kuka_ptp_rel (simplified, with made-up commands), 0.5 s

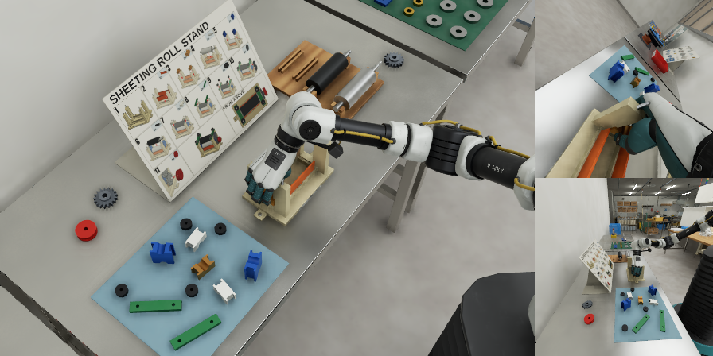R joints 19 49 85 75 -76 -57, 485 -453 55, 10 -6 -99, 63 78 1, 20, tips 15 29 124, 21 63 125, 4 64 125, -13 64 122, -27 60 109. Torso joints 344. Base. Camera 518 323 1233, -2 -57 -82, -100 4 0

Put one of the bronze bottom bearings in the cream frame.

PTP_REL {A1 0.00, A2 -0.07, A3 -0.08, A4 -0.04, A5 0.03, A6 -0.08}
GRIP(33.0)
SET_thumb({thumb_x -0.6, thumb_y -19.1, thumb_z 3.9})
SET_index({index_x 0.3, index_y 15.8, index_z 3.3})
SET_middle({middle_x -0.1, middle_y 8.0, middle_z 0.8})
SET_ring({ring_x -0.2, ring_y 7.6, ring_z 0.8})
SET_little({little_x -0.1, little_y 10.5, little_z 0.0})
